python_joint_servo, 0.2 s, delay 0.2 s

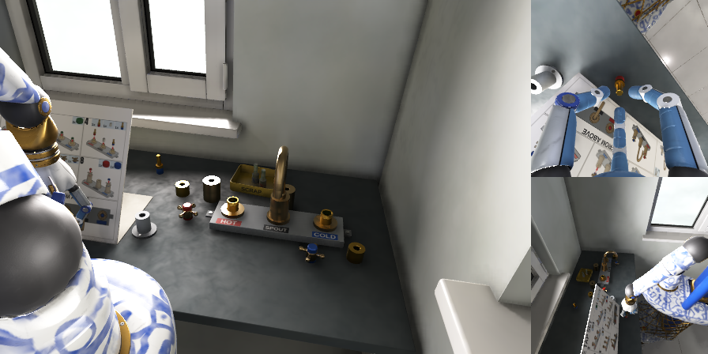R joints -86 31 -40 128 37 33 -104, 283 273 85, 0 -1 -100, -52 85 -1, 32, tips 0 -24 147, 21 12 147, -21 12 147. Torso joints 559. Base. Camera -78 -299 564, 79 32 -52, 40 -91 6
arm.servo_j([-1.501, 0.548, -0.703, 2.234, 0.648, 0.577, -1.812])
arm.gripper.move(0.032)
arm.move_thumb(0.000, -0.024, 0.147)
arm.move_index(0.021, 0.012, 0.147)
arm.move_middle(-0.021, 0.012, 0.147)
torso.move(0.559)
base.move(0.000, 0.000, 0.000)

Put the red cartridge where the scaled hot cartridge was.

arm.servo_j([-1.451, 0.587, -0.642, 2.237, 0.696, 0.530, -1.850])
arm.gripper.move(0.029)
arm.move_thumb(0.000, -0.021, 0.147)
arm.move_index(0.018, 0.011, 0.147)
arm.move_middle(-0.019, 0.010, 0.147)
